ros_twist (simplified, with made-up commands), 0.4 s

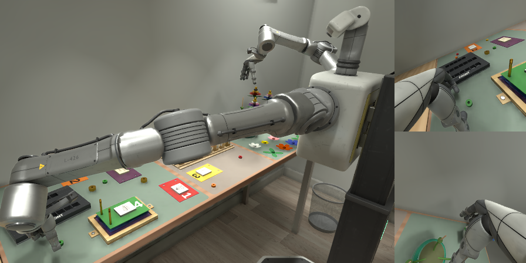R 602 -304 318, 1 0 -100, 87 -49 0, 104, tips 9 -10 133, 25 112 135, 7 113 135, -11 113 131. L 460 802 30, 0 -24 -97, -100 1 0, 30, tips 14 -18 122, 16 -83 124, 7 -47 80, -11 -44 71. Base. Camera -181 966 569, 62 -70 -36, -73 -68 5

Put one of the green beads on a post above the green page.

right_twist: {linear: {x: 0.000, y: 0.000, z: 0.000}, angular: {x: 0.00, y: 0.00, z: 0.00}}
right_gripper: {position: 0.104}
right_thumb: {thumb_x: 0.000, thumb_y: 0.000, thumb_z: 0.000}
right_index: {index_x: 0.000, index_y: 0.000, index_z: 0.000}
right_middle: {middle_x: 0.000, middle_y: 0.000, middle_z: 0.000}
right_ring: {ring_x: 0.000, ring_y: 0.000, ring_z: 0.000}
left_twist: {linear: {x: -0.002, y: -0.030, z: -0.029}, angular: {x: 0.00, y: 0.00, z: 0.00}}
left_gripper: {position: 0.015}
left_thumb: {thumb_x: 0.004, thumb_y: -0.030, thumb_z: 0.000}
left_index: {index_x: 0.002, index_y: 0.030, index_z: 0.002}
left_middle: {middle_x: 0.000, middle_y: 0.000, middle_z: 0.000}
left_ring: {ring_x: 0.000, ring_y: 0.000, ring_z: 0.000}
cmd_vel: {linear: {x: 0.000, y: 0.000}, angular: {z: 0.000}}
